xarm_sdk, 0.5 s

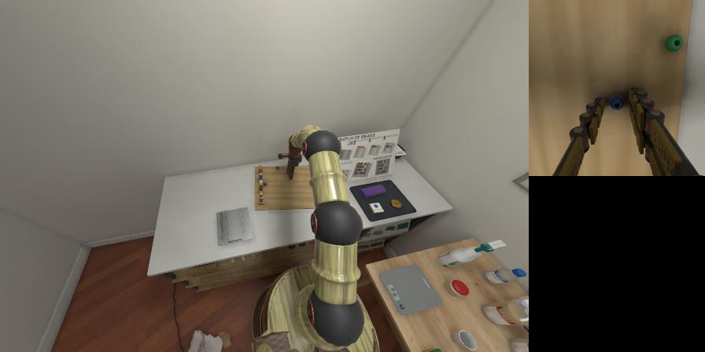R 750 -136 855, 0 0 -100, 99 -15 0, 36. Base. Head -11 51. Camera 57 175 1746, 62 -12 -78, -19 -98 0
arm.set_servo_cartesian([749.7, -135.6, 854.6, -180.0, 0.0, 81.1])
arm.set_gripper_position(234)
base.move(0.0, 0.0, 0.0)
head.move(-10.9, 50.5)

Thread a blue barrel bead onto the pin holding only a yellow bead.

arm.set_servo_cartesian([749.5, -135.6, 851.0, -180.7, 0.0, 81.1])
arm.set_gripper_position(105)
base.move(0.3, 0.0, 0.0)
